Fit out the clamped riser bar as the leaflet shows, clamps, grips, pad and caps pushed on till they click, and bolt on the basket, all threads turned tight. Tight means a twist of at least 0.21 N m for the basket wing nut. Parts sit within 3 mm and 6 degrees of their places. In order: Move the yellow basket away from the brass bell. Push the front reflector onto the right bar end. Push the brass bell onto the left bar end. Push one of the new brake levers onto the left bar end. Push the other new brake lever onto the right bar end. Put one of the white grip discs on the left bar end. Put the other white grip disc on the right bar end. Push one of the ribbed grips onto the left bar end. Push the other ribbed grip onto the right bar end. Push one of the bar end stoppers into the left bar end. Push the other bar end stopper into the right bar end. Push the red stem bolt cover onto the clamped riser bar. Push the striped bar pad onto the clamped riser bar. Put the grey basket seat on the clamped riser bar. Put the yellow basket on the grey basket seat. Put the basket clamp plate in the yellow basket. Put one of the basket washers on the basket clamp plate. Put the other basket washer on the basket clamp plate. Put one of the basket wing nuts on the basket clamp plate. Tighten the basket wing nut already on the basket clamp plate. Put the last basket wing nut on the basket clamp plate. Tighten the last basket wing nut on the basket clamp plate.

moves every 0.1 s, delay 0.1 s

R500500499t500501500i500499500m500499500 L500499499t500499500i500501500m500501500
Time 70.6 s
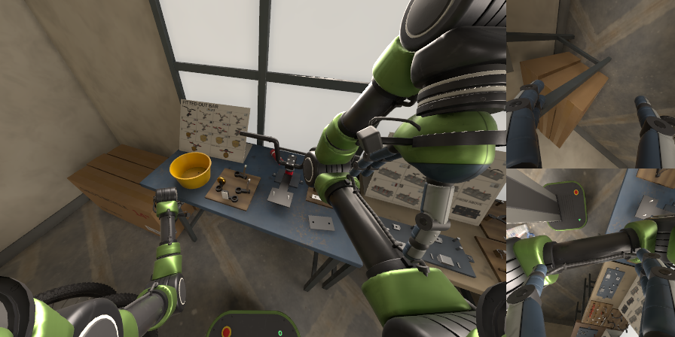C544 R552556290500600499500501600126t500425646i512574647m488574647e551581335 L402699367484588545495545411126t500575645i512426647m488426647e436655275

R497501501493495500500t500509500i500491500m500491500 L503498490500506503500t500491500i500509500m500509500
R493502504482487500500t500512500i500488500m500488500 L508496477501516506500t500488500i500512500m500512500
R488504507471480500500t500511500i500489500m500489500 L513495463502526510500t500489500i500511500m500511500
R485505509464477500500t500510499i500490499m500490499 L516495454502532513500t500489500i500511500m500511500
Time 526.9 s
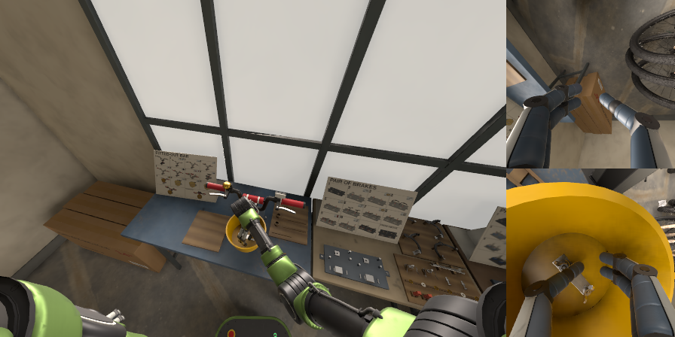C544 R493708341485592464435464433021t500483644i512521647m488521647e535652276 L383690262487593534434518427025t500522645i512479647m488479647e483653234

R500501512510500500500t500497501
R504501511510501497500t500496501
R507502510508501495500t500494502
R510502508507501492500t500493502
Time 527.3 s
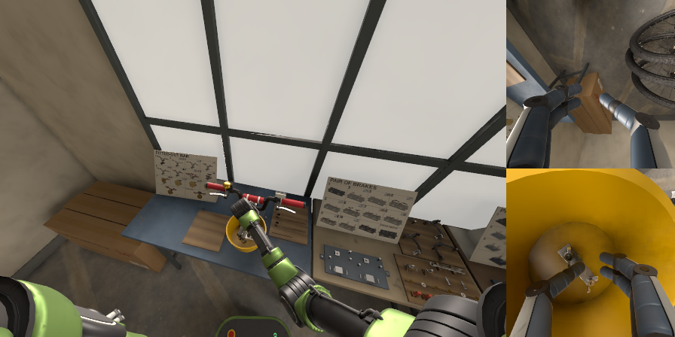C544 R493708345485595474434471430020t500484644i512521647m488521647e536653275 L383690262487593534434518427025t500522645i512479647m488479647e483653234

R512502505505500492500t500492502
R510501503503500493500t500492502
Rt500493501
Rt500494501
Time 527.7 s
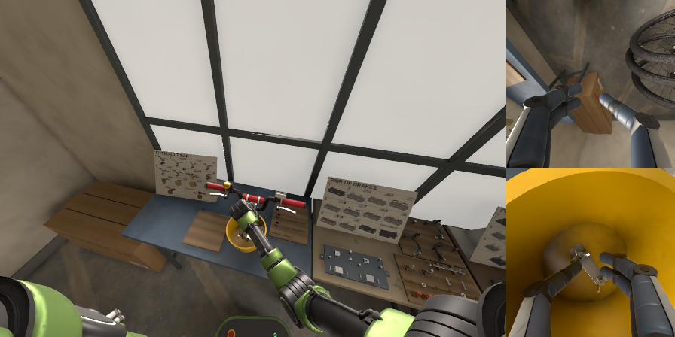C544 R496709347493597479432479429026t500478646i512521647m488521647e536653274 L383690262487593534434518427025t500522645i512479647m488479647e483653234

hold
Rt500498500
hold
R502500498
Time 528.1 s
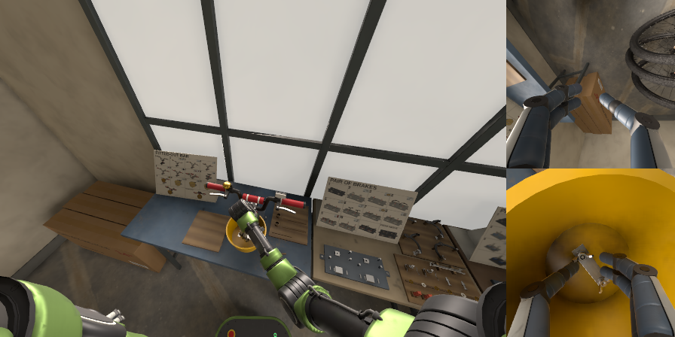C544 R496709347494598479432480429029t500475646i512521647m488521647e535653274 L383690262487593534434518427025t500522645i512479647m488479647e483653234

R505500498499500497500t500501500
R508500496498501494500
R510500494496501493500t500501500
R510500492495501493500t500501500
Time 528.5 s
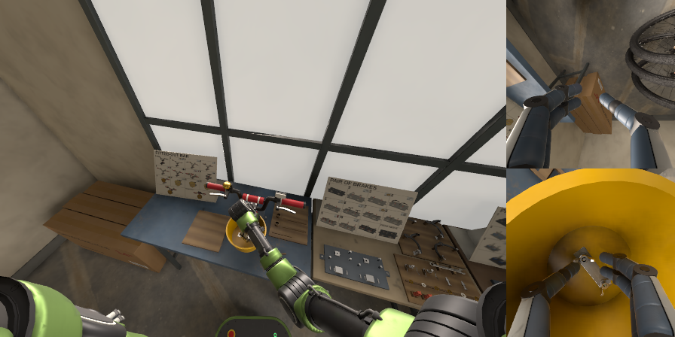C544 R498709346497597478431482430028t500476646i512521647m488521647e535653274 L383690262487593534434518427025t500522645i512479647m488479647e483653234

R508500490493500494500
R506499488491500496500t500501500
R502499487490500498500
R500498487490501501500t500502500
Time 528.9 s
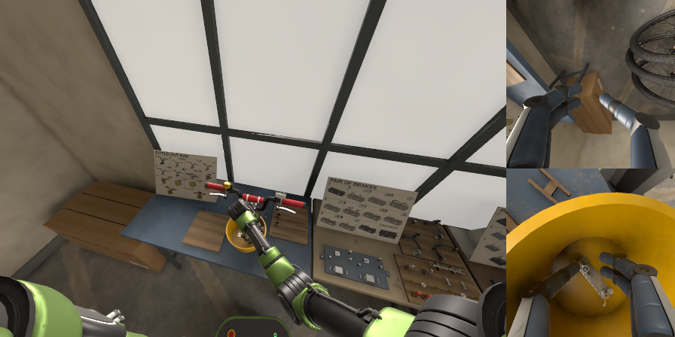C544 R500709343503596471430481431028t500476646i512521647m488521647e534652275 L383690261487593534434518427025t500522645i512479647m488479647e483653234

R497498488491501503500
R494498489492501505500
R491498491494500507500t500504499
R489498494496500509500
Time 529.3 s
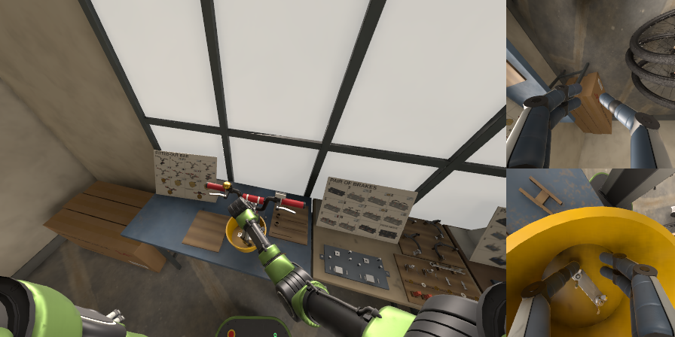C544 R499709340500592462430472434028t500475646i512521647m488521647e533651277 L383690261487593534434518427025t500522645i512479647m488479647e483653234

R488498497498500510500
R488498500501501510500t500505499
R489499503503501509500
R490499506506501508500t500504499
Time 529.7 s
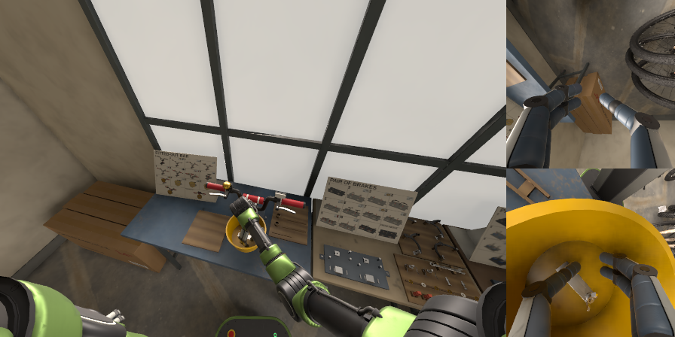C544 R495709339491591460433464435026t500478646i512521647m488521647e534651277 L383690262487593534434518427025t500522645i512479647m488479647e483653234

R492499509508500507500
R494500511509500505500
R498500512510500502500t500499500
R501501512510500500500
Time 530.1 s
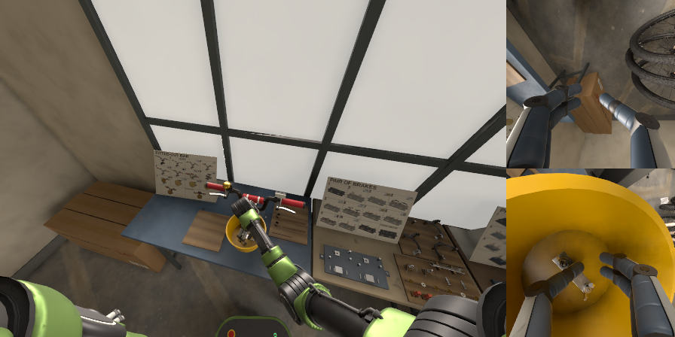C544 R493708342484593466435465433021t500482644i512521647m488521647e535652276 L383690262487593534434518427025t500522645i512479647m488479647e483653234

R504501512510500497500t500496501
R507502510508500495500t500495502
R510502508507500493500t500494502
R512502505505501491500t500493502
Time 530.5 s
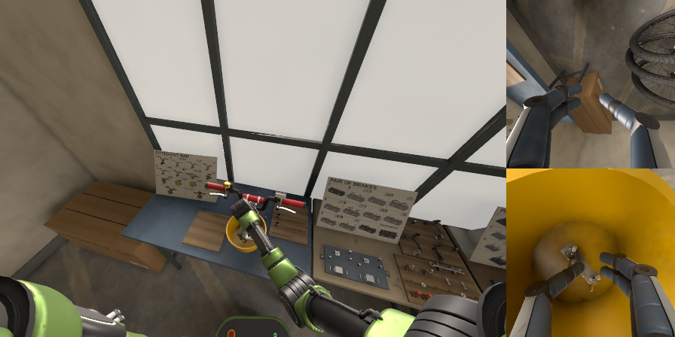C544 R494709345487596475434473430021t500483644i512521647m488521647e536653274 L383690262487593534434518427025t500522645i512479647m488479647e483653234

R513502501502501490500t500493502
R513501498500501490500t500492502
R512501495497500491500t500494501
R511500492495500492500
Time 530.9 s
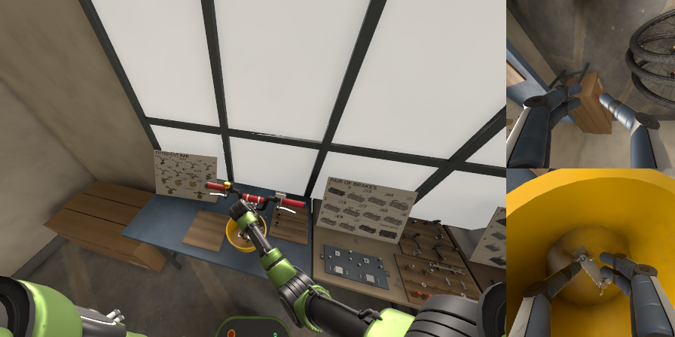C544 R497709346496597478431481430027t500477646i512521647m488521647e535653274 L383690262487593534434518427025t500522645i512479647m488479647e483653234

R509500490492500494500
R507499488491501495500
R503499488490501498500t500501500
R500498487490501500500t500503499
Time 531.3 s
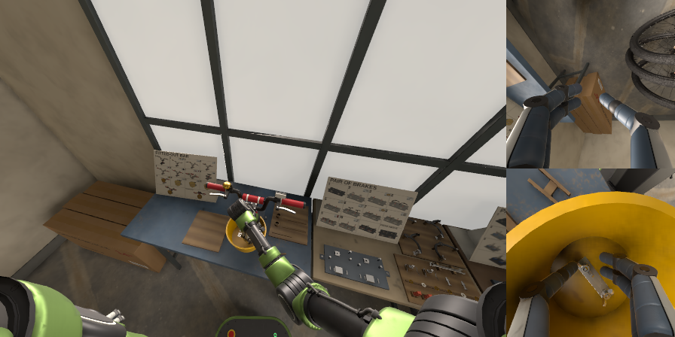C544 R500710343503596470430481431031t500473646i512521647m488521647e534652276 L383690262487593534434518427025t500522645i512479647m488479647e483653234

R496498487491500503500t500504499
R494498489492500506500t500505499
R491498491494500508500t500506499
R490498494496501509500t500506499
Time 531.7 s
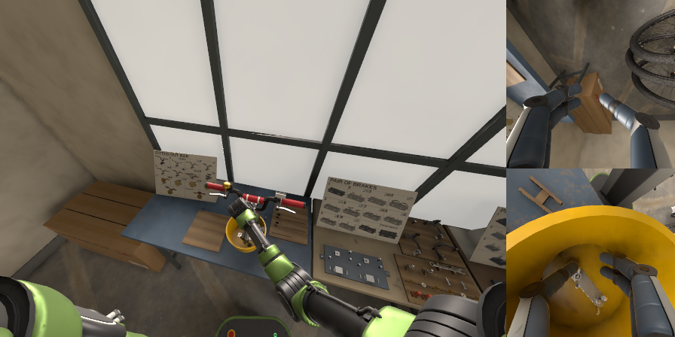C544 R499709340500592462430472434030t500474646i512521647m488521647e533651277 L383690261487593534434518427025t500522645i512479647m488479647e483653234

R488498497498501510500t500506499
R488498500501501510500t500506499
R489498503503500509500
R490499506506500508500t500505499
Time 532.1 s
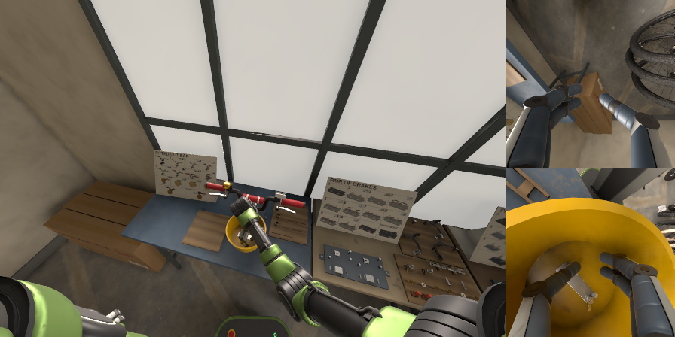C544 R495709339490591460433464435026t500478646i512521647m488521647e534651277 L383690262487593534434518427025t500522645i512479647m488479647e483653234

R492500509508500507500
R494500511509500505500
R497500512510500502500t500499500
R500501512510500499500t500497500
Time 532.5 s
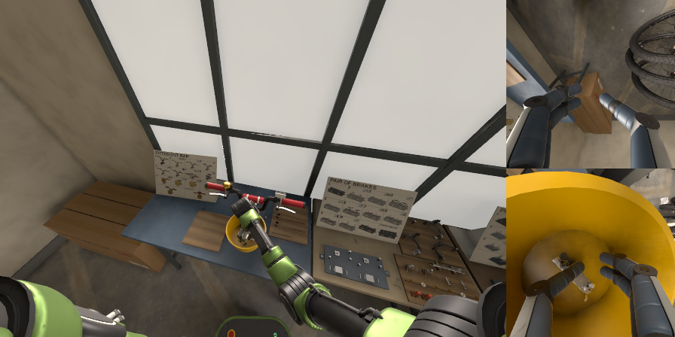C544 R493709342484593466435465433021t500483644i512521647m488521647e535652276 L383690262487593534434518427025t500522645i512479647m488479647e483653234

R504501511510500497500t500495501
R507502510508500495500t500494501
R510502508507501493500t500493502
R512502505505501492500t500492502
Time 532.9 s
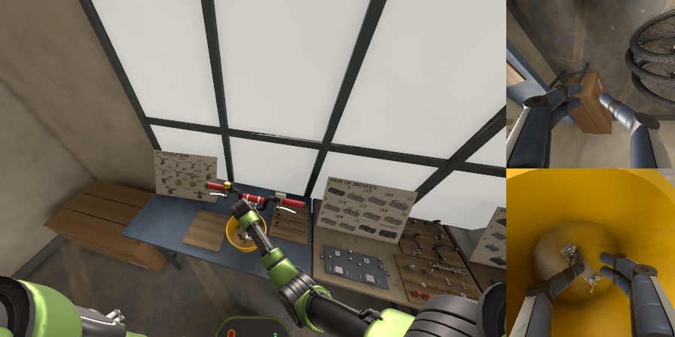C544 R494709345487596475434473430021t500483644i512521647m488521647e536653274 L383690262487593534434518427025t500522645i512479647m488479647e483653234

R510501502503501493500t500492502
Rt500493502
Rt500495501
Rt500496501
